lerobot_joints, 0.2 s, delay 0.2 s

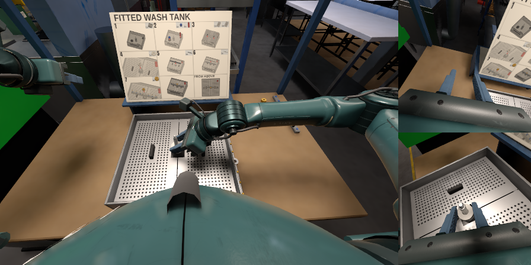R joints 77 35 -93 121 -118 43 19, 383 47 154, 19 68 -71, 96 -27 0, 34. L joints 39 61 -16 123 -131 84 37, 514 337 309, 78 2 -63, 1 -100 -1, 40. Torso joints 411. Base. Head -4 50. Camera 106 -5 534, 64 -5 -77, -7 -100 0
{"right_j1.pos": 77.0, "right_j2.pos": 35.3, "right_j3.pos": -93.5, "right_j4.pos": 121.4, "right_j5.pos": -117.8, "right_j6.pos": 42.6, "right_j7.pos": 18.6, "right_grip.pos": 31, "left_j1.pos": 38.7, "left_j2.pos": 61.4, "left_j3.pos": -16.3, "left_j4.pos": 123.4, "left_j5.pos": -130.6, "left_j6.pos": 84.2, "left_j7.pos": 36.9, "left_grip.pos": 36, "t1.pos": 410.8, "forward.pos": 0.0, "left.pos": 0.0, "turn_left.pos": 0.0, "pan.pos": -4.1, "tilt.pos": 49.9}

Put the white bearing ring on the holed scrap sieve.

{"right_j1.pos": 75.8, "right_j2.pos": 35.4, "right_j3.pos": -93.8, "right_j4.pos": 121.0, "right_j5.pos": -119.3, "right_j6.pos": 42.0, "right_j7.pos": 18.4, "right_grip.pos": 21, "left_j1.pos": 38.7, "left_j2.pos": 61.3, "left_j3.pos": -16.3, "left_j4.pos": 123.4, "left_j5.pos": -130.6, "left_j6.pos": 84.2, "left_j7.pos": 36.9, "left_grip.pos": 36, "t1.pos": 410.8, "forward.pos": -0.2, "left.pos": -0.2, "turn_left.pos": 0.0, "pan.pos": -4.1, "tilt.pos": 49.8}
